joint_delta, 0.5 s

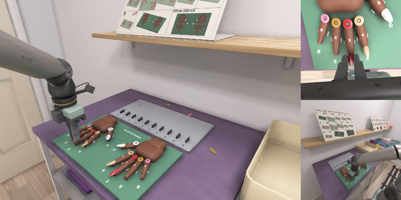R joints -50 -6 -24 128 -4 57 24, 341 132 49, 2 0 -100, 7 -100 0, 11. Torso joints 299. Base. Camera 125 -398 414, 68 60 -42, 65 -76 -2

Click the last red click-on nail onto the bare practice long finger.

R500501502506499492508497
